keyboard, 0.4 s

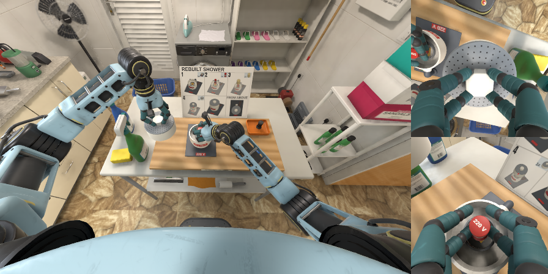R -29 542 403, -54 65 54, 70 0 71, 17, tips 19 -16 131, 19 16 131, -19 17 131, -19 -17 131. L -190 429 374, 0 100 0, -96 0 -30, 21, tips 19 19 130, 19 -19 130, -19 -17 130, -19 17 130. Base. Head 1 56. Camera 702, 0 83 56, 100 0 0

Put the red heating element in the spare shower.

R> r6 w1 middle 0 -1 0 ring 0 2 0 L> x15 index 0 0 -1
